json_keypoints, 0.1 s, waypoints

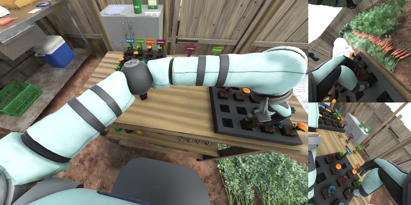R 447 -354 203, 0 0 -100, 97 26 0, 42, tips 13 12 104, 18 67 105, 4 67 105. L 361 -278 96, 0 1 -100, 2 100 1, 29, tips 12 -19 104, 18 -61 105, 3 -61 105. Base. Head 10 46. Camera 180 10 418, 52 13 -85, 17 -98 -4
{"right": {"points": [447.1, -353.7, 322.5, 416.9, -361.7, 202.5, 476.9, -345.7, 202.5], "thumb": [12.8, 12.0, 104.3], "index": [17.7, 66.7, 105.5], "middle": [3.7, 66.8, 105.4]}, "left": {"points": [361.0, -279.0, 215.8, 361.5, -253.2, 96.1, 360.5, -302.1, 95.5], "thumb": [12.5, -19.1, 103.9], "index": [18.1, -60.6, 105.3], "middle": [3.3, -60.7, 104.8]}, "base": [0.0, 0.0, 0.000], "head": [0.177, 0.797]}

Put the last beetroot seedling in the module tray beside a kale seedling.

{"right": {"points": [447.4, -352.5, 322.9, 417.0, -360.7, 203.0, 477.6, -344.3, 202.9], "thumb": [12.9, 12.1, 104.3], "index": [17.6, 66.8, 105.4], "middle": [2.8, 67.1, 105.3]}, "left": {"points": [361.0, -280.8, 213.9, 361.7, -263.4, 94.0, 361.3, -297.7, 93.9], "thumb": [12.8, -27.7, 102.1], "index": [17.9, -55.1, 104.3], "middle": [3.4, -57.3, 103.8]}, "base": [0.1, -0.1, 0.000], "head": [0.175, 0.796]}
